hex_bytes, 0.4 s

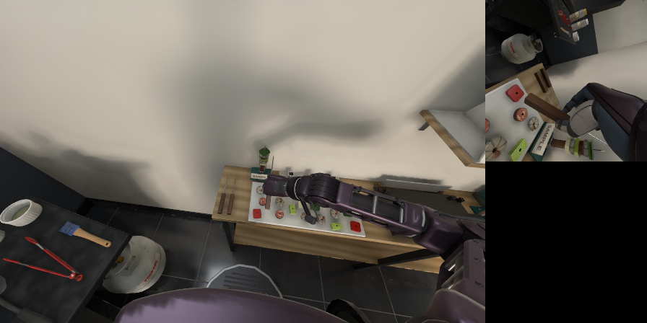R 92 502 273, -2 86 51, -99 -7 8, 4, tips 13 27 104, 13 50 105, 5 38 53, -8 35 47, -18 35 42. Base. Head 8 52. Camera 648, 0 79 62, 100 0 0

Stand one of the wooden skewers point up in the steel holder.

6B46178548384607B4FFF800800800800800800800800800800800800800800800800800800800800
